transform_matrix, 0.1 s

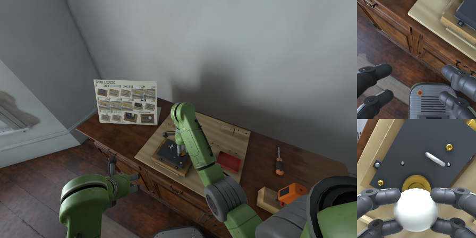R 479 -72 1076, 0 0 -100, 100 0 0, 29, tips 19 -23 130, 18 22 130, -18 22 130, -18 -23 130. L 311 170 1151, 42 0 -91, 0 -100 0, 58, tips 18 37 147, 18 -37 147, -18 -37 147, -18 37 147. Base. Camera 111 -9 1694, 68 -8 -73, -12 -99 0
right matrix: 0.003 1.000 -0.004 0.479 1.000 -0.003 0.000 -0.072 0.000 -0.004 -1.000 1.076; gripper: 0.029; thumb: 0.019 -0.023 0.130; index: 0.018 0.022 0.130; middle: -0.018 0.022 0.130; ring: -0.018 -0.023 0.130
left matrix: 0.906 -0.004 0.422 0.311 -0.004 -1.000 -0.002 0.170 0.422 0.000 -0.906 1.151; gripper: 0.058; thumb: 0.018 0.037 0.147; index: 0.018 -0.037 0.147; middle: -0.018 -0.037 0.147; ring: -0.018 0.037 0.147
base: 0.000 0.000 0.000

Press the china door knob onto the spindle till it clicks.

right matrix: 0.003 1.000 -0.004 0.479 1.000 -0.003 0.000 -0.071 0.000 -0.004 -1.000 1.074; gripper: 0.015; thumb: 0.018 -0.005 0.119; index: 0.019 -0.007 0.109; middle: -0.018 -0.006 0.112; ring: -0.018 0.007 0.110
left index: 0.018 -0.037 0.146; ring: -0.018 0.038 0.147
